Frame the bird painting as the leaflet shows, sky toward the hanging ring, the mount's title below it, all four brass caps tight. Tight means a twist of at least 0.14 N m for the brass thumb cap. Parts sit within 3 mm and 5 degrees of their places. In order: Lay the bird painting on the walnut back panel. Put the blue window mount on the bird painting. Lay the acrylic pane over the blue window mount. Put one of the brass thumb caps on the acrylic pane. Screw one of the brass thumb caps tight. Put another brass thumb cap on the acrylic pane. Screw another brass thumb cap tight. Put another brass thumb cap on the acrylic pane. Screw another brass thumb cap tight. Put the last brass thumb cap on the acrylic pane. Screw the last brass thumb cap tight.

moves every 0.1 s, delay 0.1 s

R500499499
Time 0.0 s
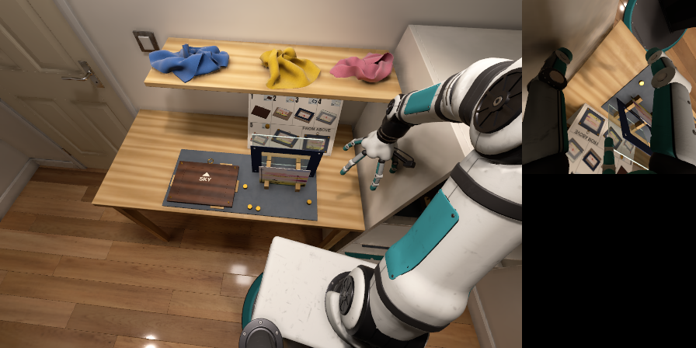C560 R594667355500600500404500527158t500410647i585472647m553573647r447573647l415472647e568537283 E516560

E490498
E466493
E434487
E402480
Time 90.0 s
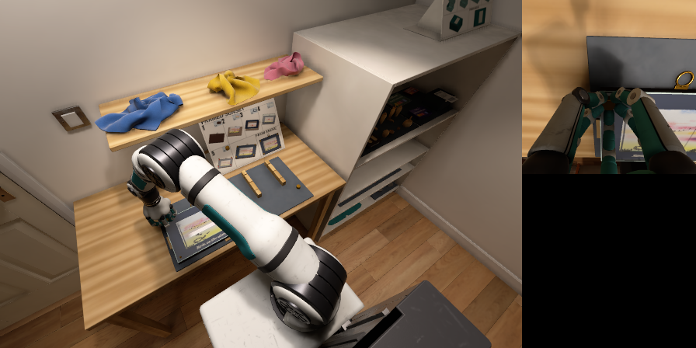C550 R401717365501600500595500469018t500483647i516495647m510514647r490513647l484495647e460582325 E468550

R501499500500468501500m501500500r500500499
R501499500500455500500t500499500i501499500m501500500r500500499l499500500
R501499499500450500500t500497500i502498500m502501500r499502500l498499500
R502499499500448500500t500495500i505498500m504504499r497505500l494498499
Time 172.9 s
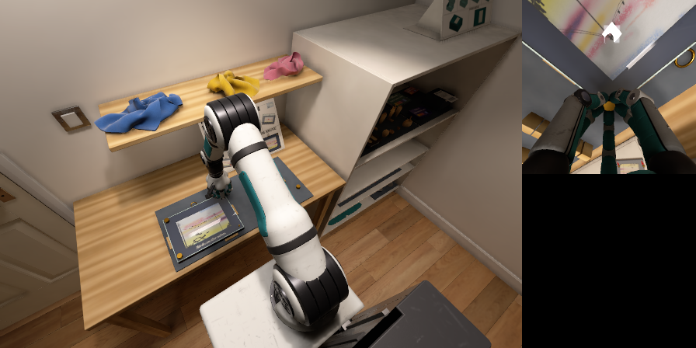C550 R456717399500600500482501598016t500485647i515495646m510513647r490513647l485495647e488574345 E468550

R501499501500551500500
R501500501500551500500
R501499501501552500500
R501499500501552500500
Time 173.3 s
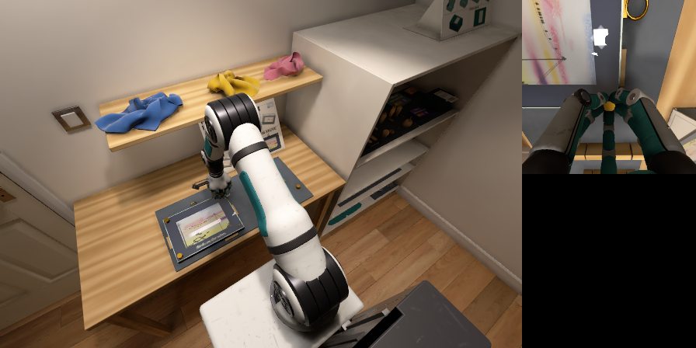C550 R456717399500600499549501587016t500485647i515495646m510513647r490513647l485495647e488574345 E468550

R501500500500552500500
R501499501500552500500
R501499500500551500500
R501500500501551500500r509491494l513504493
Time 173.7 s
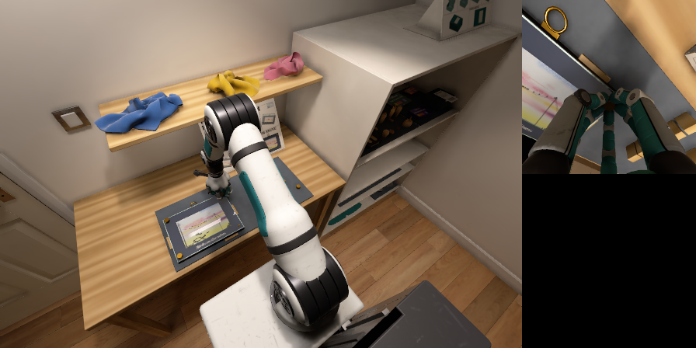C550 R456717399500600499599500516016t500485647i515495646m510513647r490513647l485495647e488574345 E468550

R502500500501552500500
R502499500500552500500
R502500500500551500500
R502500500500541500500
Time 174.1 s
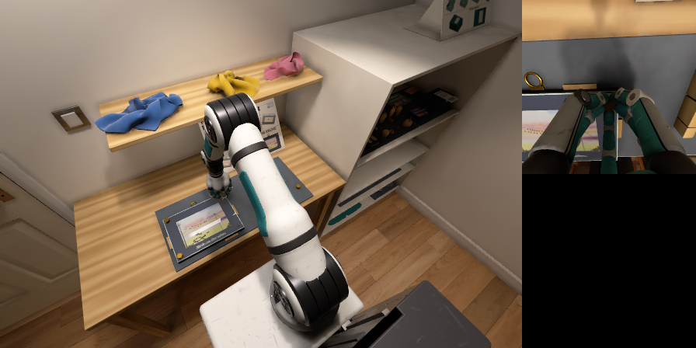C550 R456717399500600500581500441016t500485647i515495646m510513647r490513647l485495647e488574345 E468550

R501499499500521500500
Ri489504494m489489492r509490493
hold
hold
Rt500506497i494503496m494494496r505494496l507502496
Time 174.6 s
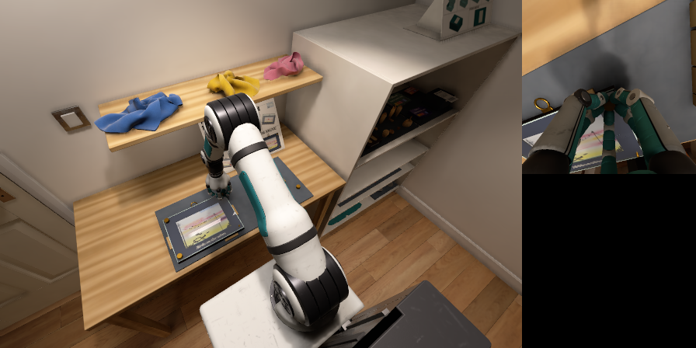C550 R456717399500600500569500427016t500485647i515495646m510513647r490513647l485495647e488574345 E468550

R502500500500498500500t500501500i499500500m500499500r500499500l501500500
R502500500500492500500t500499500i501500500m501500500r500501500l499500500
R501500499500483501500m501500500r500501500
R501500499500468501500t500499499m501501499l499500499
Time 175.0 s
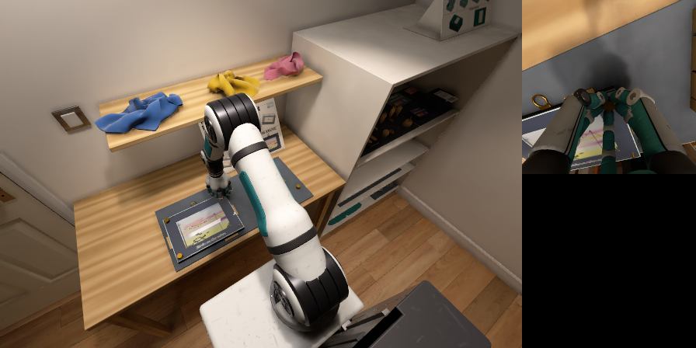C550 R456717399500600500578500437019t500483647i516495647m511514648r489514647l484494647e488574345 E468550

R501499500500455500500i501499499r500501499
R501499500500449500500t500496499i504498499m503504499r498504499l496499499
R501499500500448500500t500493500i507497500m503505500r496506500l493498500
R501499500500448500500t500494500i505498500m502504500r497504500l495499500
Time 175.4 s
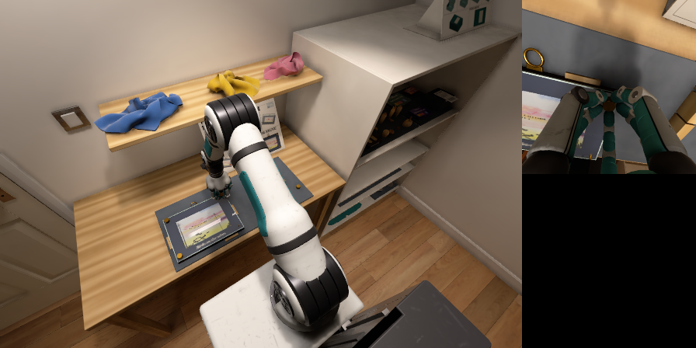C550 R456717399500600500600500506027t500479647i520493646m513517647r487518646l480494646e488574345 E468550

R501499499500448501500t500497500r499501500
R501499499500449501500
R501498500500449500500t500501500i500500501
R501499500500448500500
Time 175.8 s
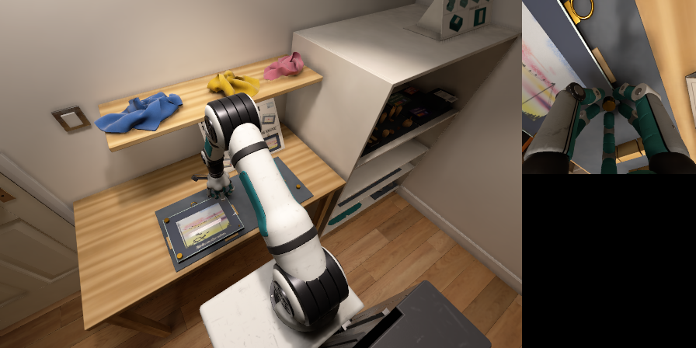C550 R456717399500600500566500575031t500477647i522492646m514519647r486519647l478493646e488574345 E468550

R501499500500448500500l501500500
R501499500500449500500
R501499500500449500500
R501499499500448500500
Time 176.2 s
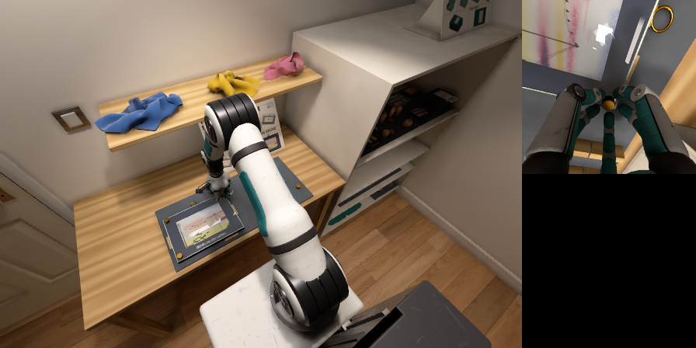C550 R456717399500600500492500600031t500477647i522492647m514519647r486519646l478493646e488574345 E468550

R501499499500448500500
R501499500500448500500
R501499500500448500500
R501499499500449500500
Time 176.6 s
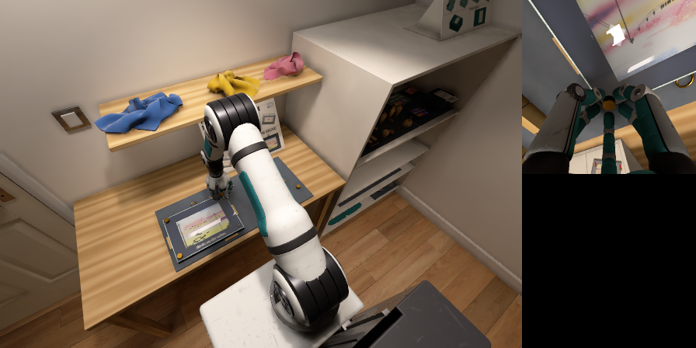C550 R456717399500600500423500564031t500477647i522492647m514519647r486519646l478493646e488574345 E468550

R501499499500449500500
R501499500500448500500
R501499500500448500500
R501499499500449500500
